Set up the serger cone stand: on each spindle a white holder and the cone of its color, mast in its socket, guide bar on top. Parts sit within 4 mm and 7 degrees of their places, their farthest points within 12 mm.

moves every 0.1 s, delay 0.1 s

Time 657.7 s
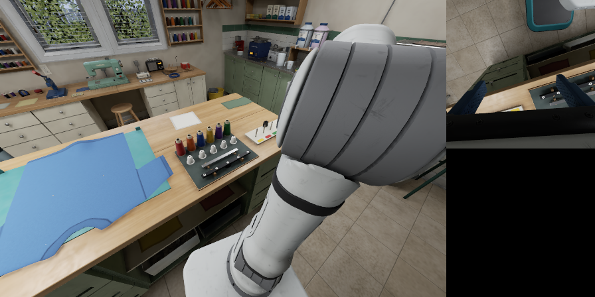C543 R576589362499600500407499464110e529520282

hold
B500500498
B500500491
B500500481
B500500468
R501500500 B500500456
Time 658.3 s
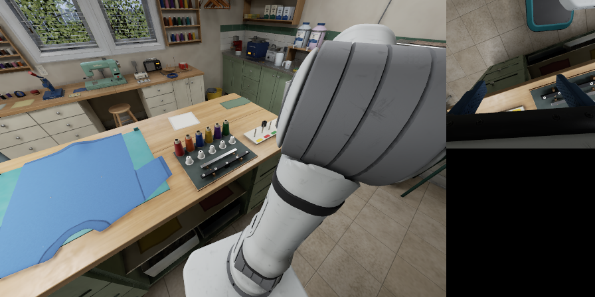C543 R576589362499600500407499464110e529520282

B500500445
R501500499 B500500434
B500500423
B500500414
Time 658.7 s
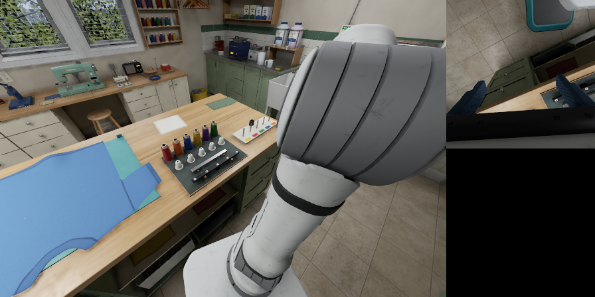C543 R576589362499600500407499464110e529520282

B500500405
R501500500 B500500398
B500500390
R500500499500501500500 B501499384
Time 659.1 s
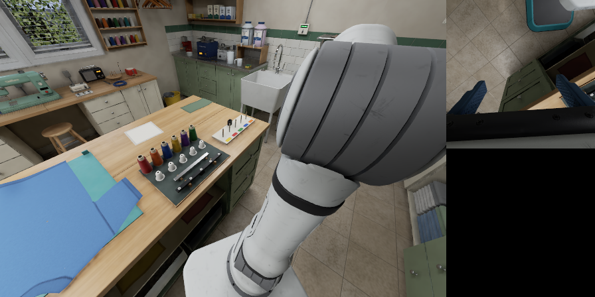C543 R576589362499600500407499464110e529520282

B501499379
B500501376
B500499375
R501500500 B502497379
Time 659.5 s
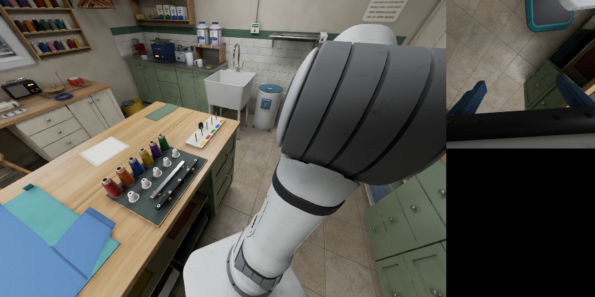C542 R576589362499600500406500465110e529520283

B499501384
B498501387
B501496398
B500498407
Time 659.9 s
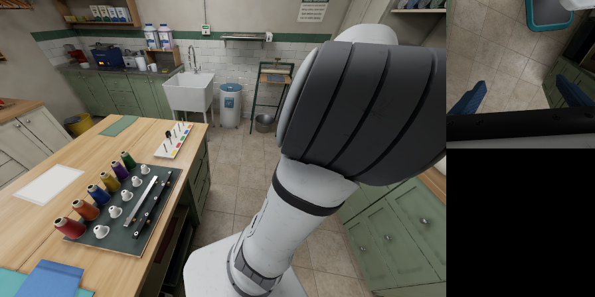C542 R576588362500600501406500465110e529520283

R499500500 B498502416
B501498425
R502502505 B501497432
B499500443
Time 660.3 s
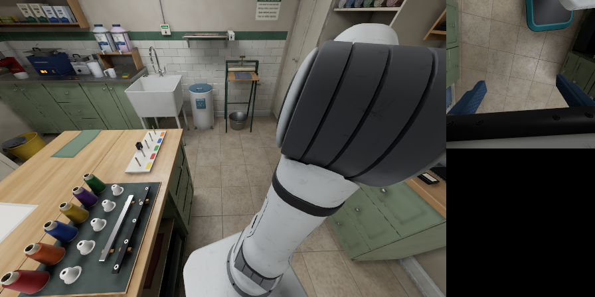C543 R576589361499600500406499465110e528520281

B499499450
B500497461
R502503505 B499498471
R497499499500499500500 B500499481
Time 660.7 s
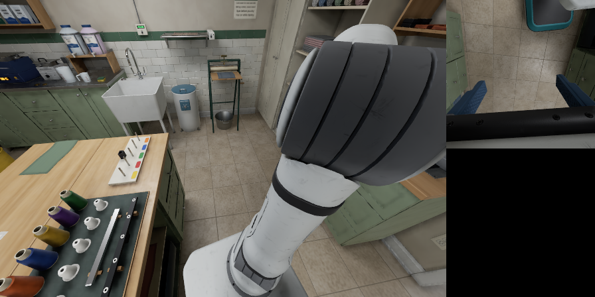C543 R576590361499600500406499465110e529520281

B505498488
B514498492
B524499497
B533499503
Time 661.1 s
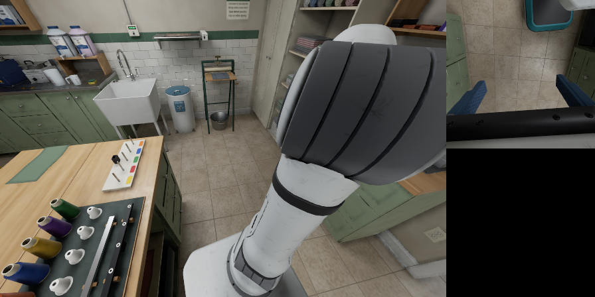C543 R575589362499600500407499464110e529520281

B541500506
B546501507
B549501507
B551501507
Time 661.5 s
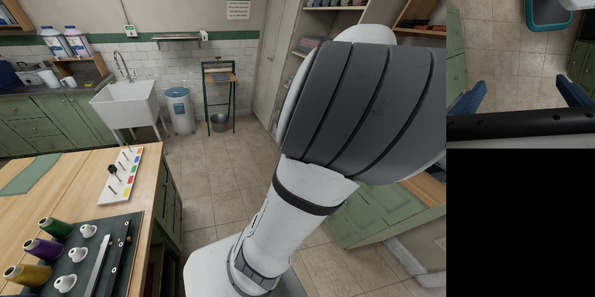C543 R576589362499600500407499464110e530520279

B550501507
B546502507
B539502507
B532502507
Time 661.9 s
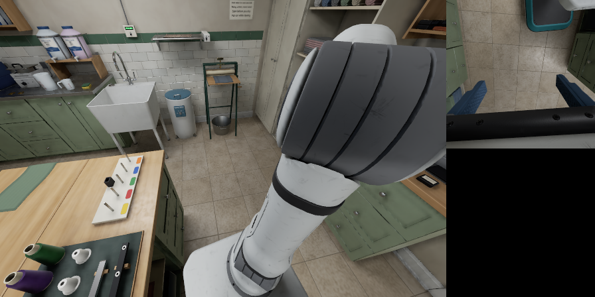C543 R576589362499600500407499464110e530520280

B523502506
B512502506
B503503507
B500503511
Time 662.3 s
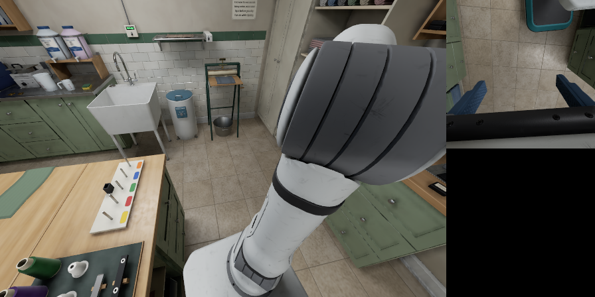C543 R576589362499600500407499464110e530520281

B500503520
B500503530
R499500500 B500503541
B500503552
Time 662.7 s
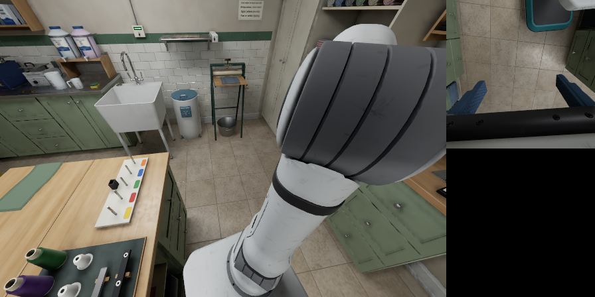C543 R576589362499600500407499464110e530520282

R499500501 B500503562
B499503572
R500500500 B500503582
R499500500 B500503591
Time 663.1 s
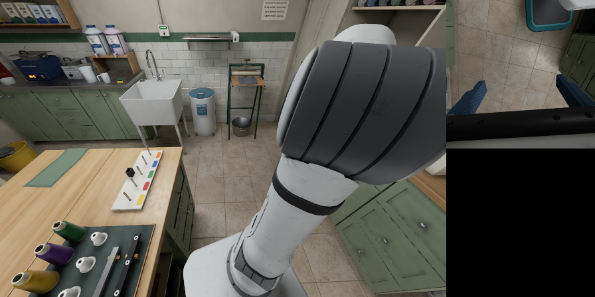C543 R575589362499600500407499464110e530520282

B500503599
B499502605
R501500499 B500504611
B501504615
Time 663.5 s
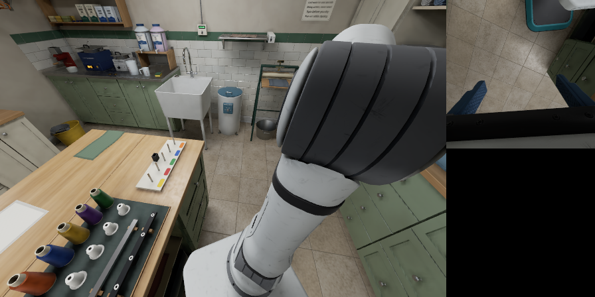C543 R575589362499600500407499464110e529520282

B499501616
B500503618
R499500500500499500500 B502506615
B499502612
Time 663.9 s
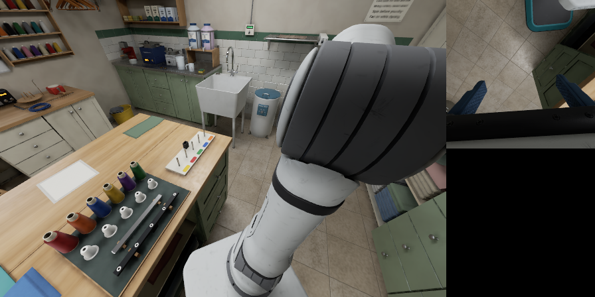C543 R575589362499600500407499464110e530520282

B498502610
R505500498 B501508601
B501505594
B498501587
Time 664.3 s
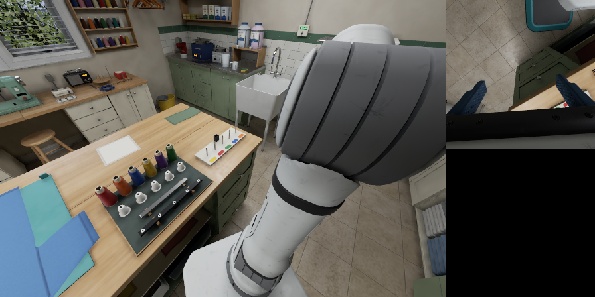C543 R576589362500600500407500464110e532520281

B499506580
B499506574
B497503567
R509500497 B498505562
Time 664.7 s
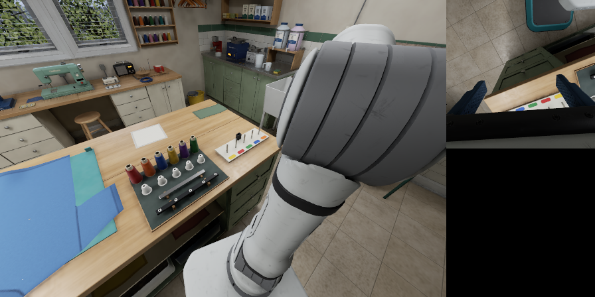C543 R575589362500600500407500464110e531520282

B499507554
R496500501 B497505545
B497506537
R502500499500501500500 B497507527
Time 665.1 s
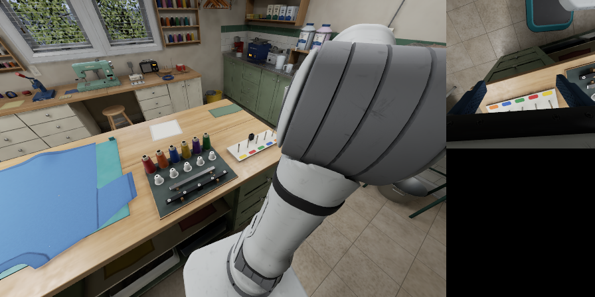C543 R575589362499600500407499464110e529520282

hold
hold
hold
R499500501
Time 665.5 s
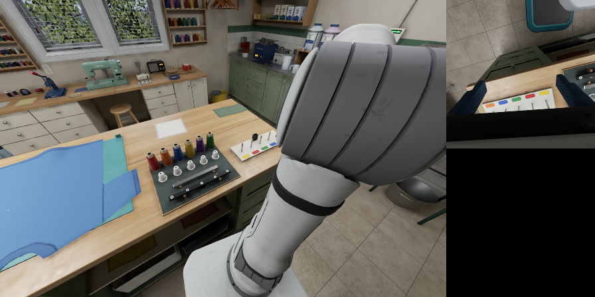C543 R575589362499600500407499464110e529520282

hold
hold
hold
hold
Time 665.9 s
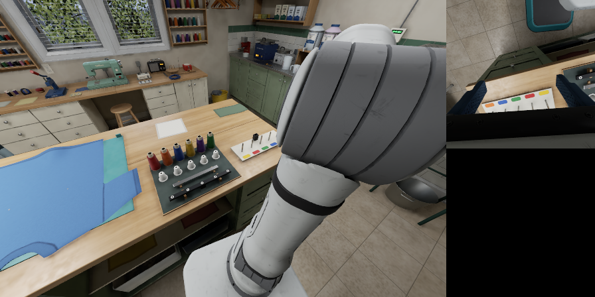C543 R575589362499600500407499464110e529520282

hold
hold
R499500500500500500460 B500500500
R493504504500500500460
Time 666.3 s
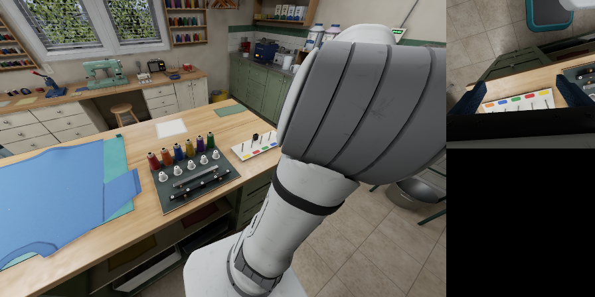C543 R575589362499600500407499464110e529520282

R485509508500499500460
R474516513500499500460
R466521517500499500460
R460525520500498500467
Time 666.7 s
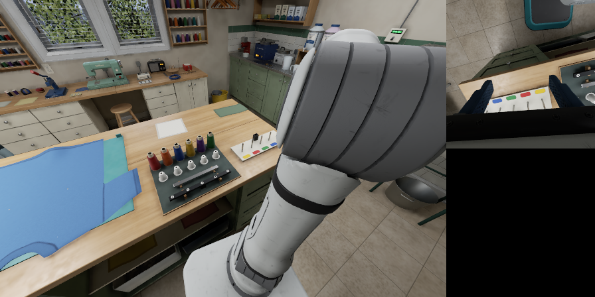C543 R567594366500600500407500464083e529520283

R458526521500497500500
R458526521501497500500
R458526521501497501500
R457525522501497501500
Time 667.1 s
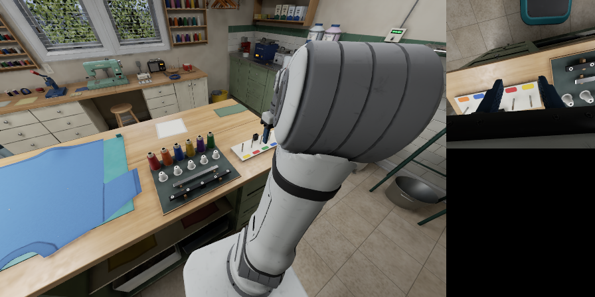C543 R550605374500600500408500460055e529520287

R457526522500497500500
R458526521500497500500
R458526521500496501500
R458526521501496501500
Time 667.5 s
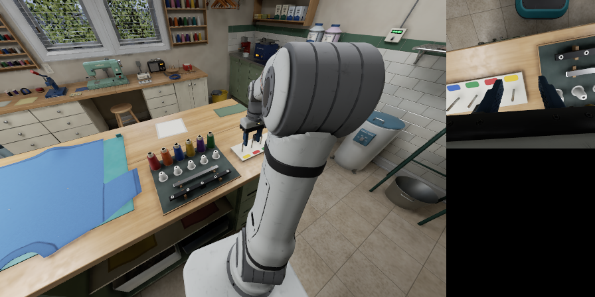C543 R532616383500600499410500456055e528522296

R458526522501497501500
R457526522500497500500
R457526522500497500500
R458526521
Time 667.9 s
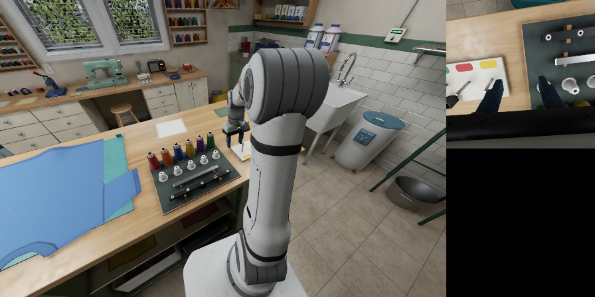C543 R513627392501600499413500451055e524525309

R459526521501498501500
R461527519
R465527518501498501500
R476522512
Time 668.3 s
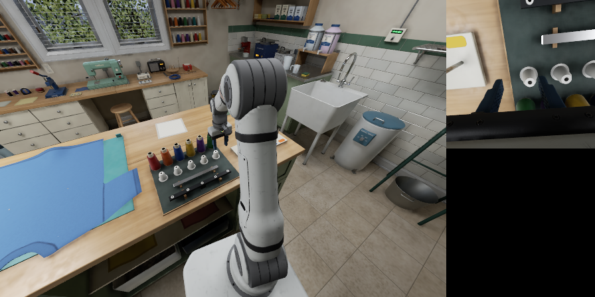C543 R496639400500600500414500449055e516531322

R487517507500499500500
R495509502
hold
hold
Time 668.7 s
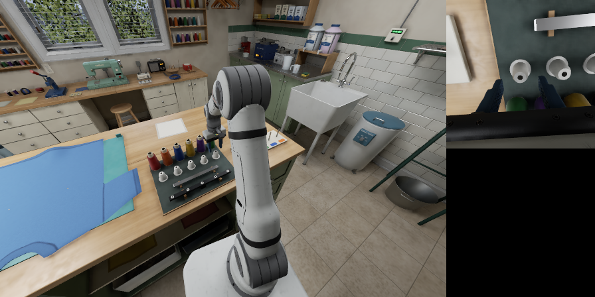C543 R491645402500600500414500448055e512535328

hold
hold
hold
R500506500
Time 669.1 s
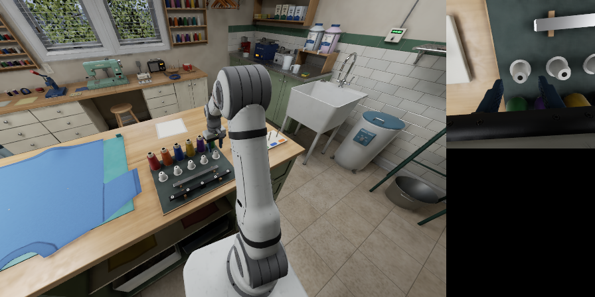C543 R491645402500600500414500448055e512535328

R501513500500500501500
R501519499
R501520499
R500518499
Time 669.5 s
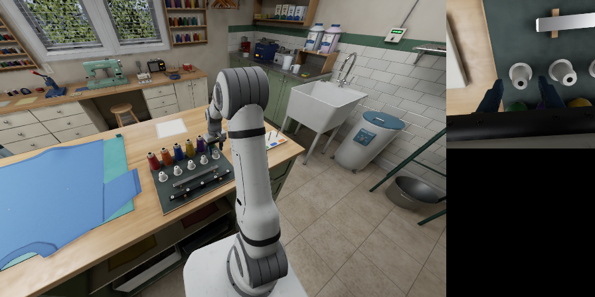C543 R491651402499600500414499448055e512536330

R500515500
R500508500
hold
hold
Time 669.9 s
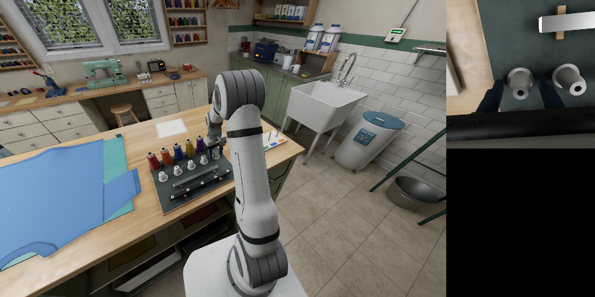C543 R491656402499600500414499448055e511538333

R500500500500500500496
hold
hold
R500499500500500500496
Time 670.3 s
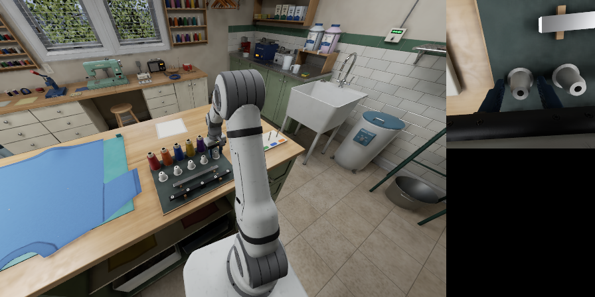C543 R491656402499600500414499448051e511538333

hold
R500500500500500500496
hold
R500500500500500500496
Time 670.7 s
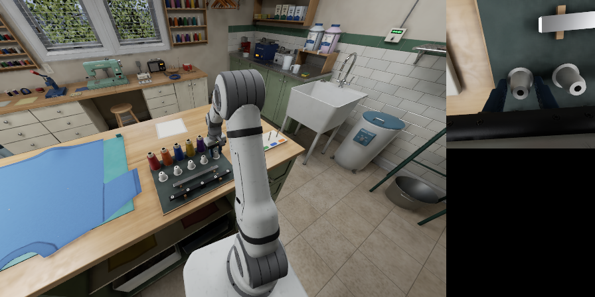C543 R491656402499600500414499448043e511538333

hold
R500499499500500500496
hold
R501500500500500500496
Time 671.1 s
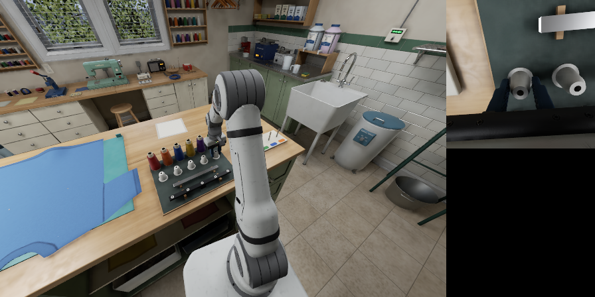C543 R491656402499600500414499448035e511538333

hold
R500500500500500500496
hold
R500500500500500500496
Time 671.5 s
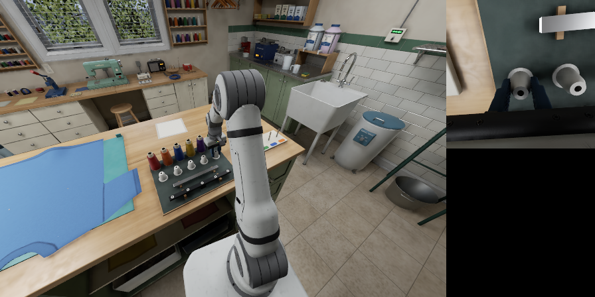C543 R491656402499600500414499448030e511538333

R501499500
R502492501
R506484501
R516475503
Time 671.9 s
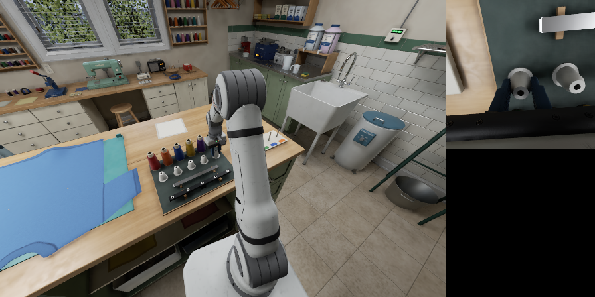C543 R492654402499600500414499448030e512538333

R528471506
R537471509
R542473510
R544476510
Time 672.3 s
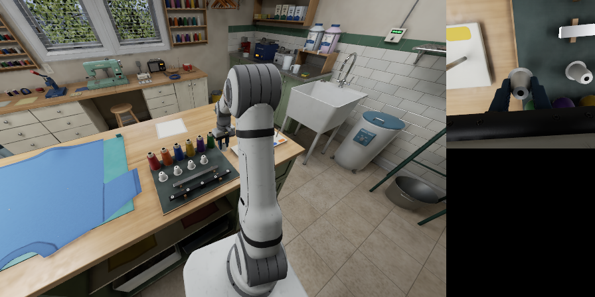C543 R504642406499600500414499448030e517534328

R544478510
R543481510
R539485509
R529493507
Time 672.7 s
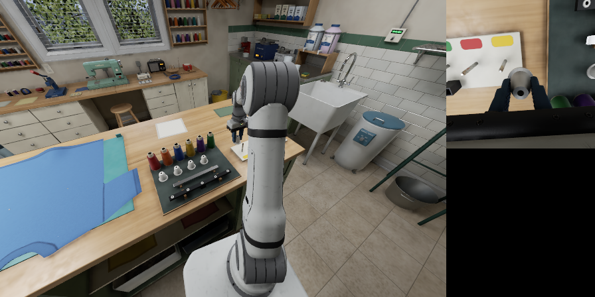C543 R522634410499600500415499448030e525533327

R518501504
R508503502
hold
R500499500
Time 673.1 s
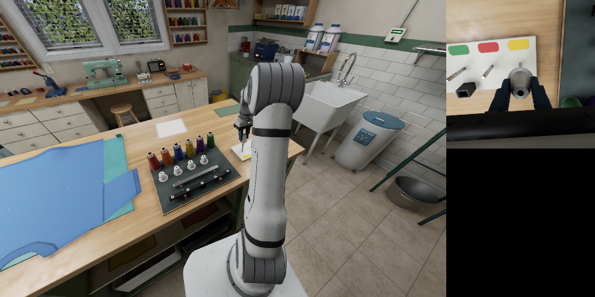C543 R529633412499600500415499448030e528534328

hold
R500501500
R500507499
R500513499
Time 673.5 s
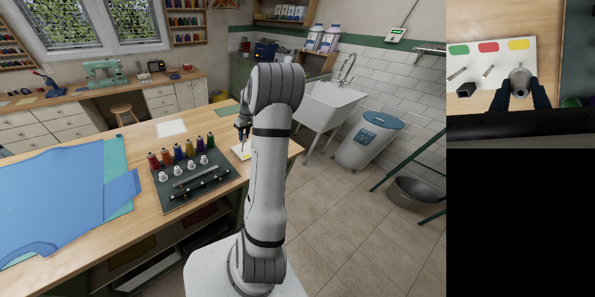C543 R529634412499600500415499448030e528534328

R500515499
R500515500
R500519500
R500524500
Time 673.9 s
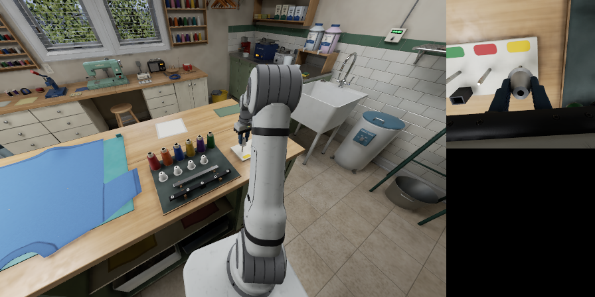C543 R529640412499600500414499448030e528535331

R500528500
R500529500
R500524500
R500516499
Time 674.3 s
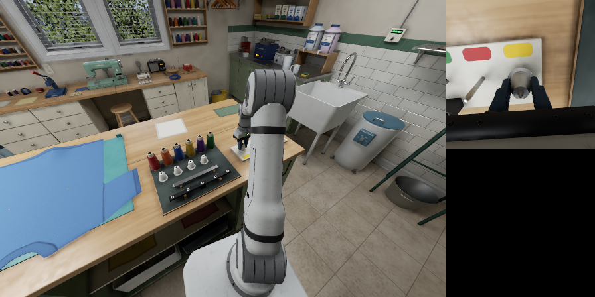C543 R529652412499600500414499448030e528538336

R500507499
hold
hold
R500501500500500500525
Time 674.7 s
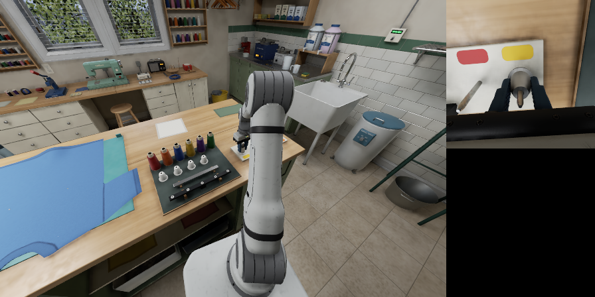C543 R529655411499600500414499448030e528540337

hold
hold
hold
hold
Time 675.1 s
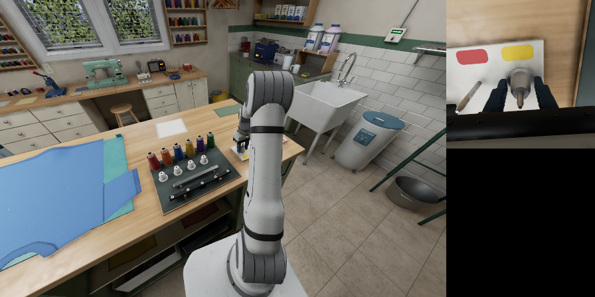C543 R529655411499600500414499448046e528540337

hold
R500494500
R500485500
R499472500
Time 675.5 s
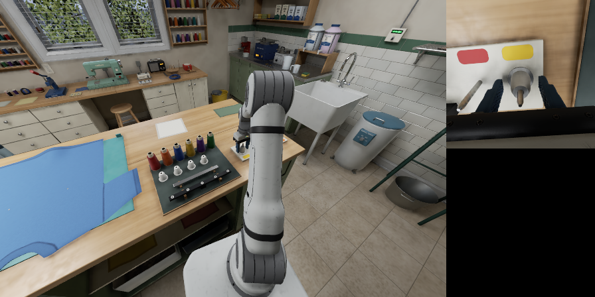C543 R529653411499600500414499448055e528540337

R497459499
R489456496
R476461492
R463476488
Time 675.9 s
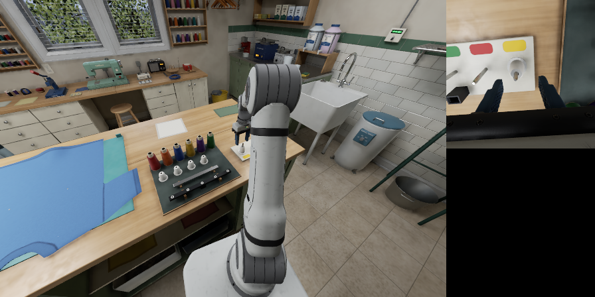C543 R526637410499600500415499448055e527535330

R454493485
R449505483
R448510482
R448511482
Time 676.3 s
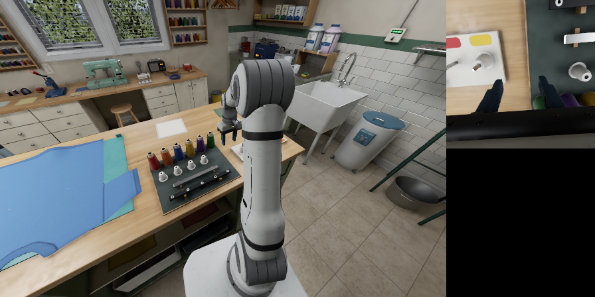C543 R506635404500600500414500448055e521531324

R448511482
R450512483
R452515484
R461515487
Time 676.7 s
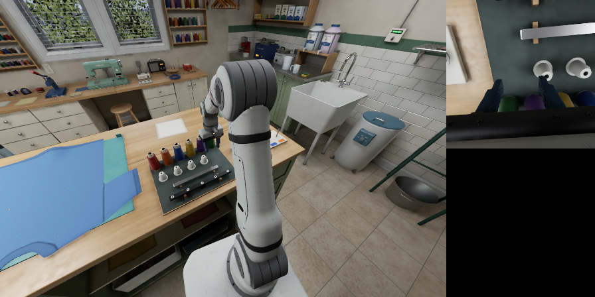C543 R485640396500600500414500448055e512531322

R474515491
R487511496
hold
hold
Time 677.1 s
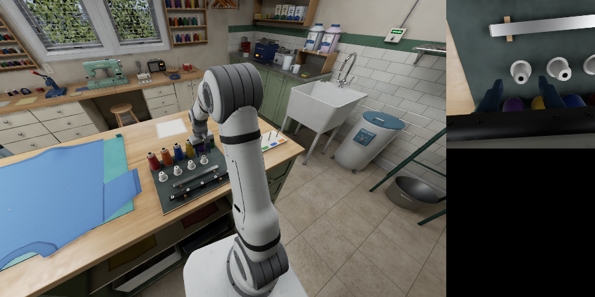C543 R475645393500600500414500448055e507533323

hold
hold
R500511499
R500522499
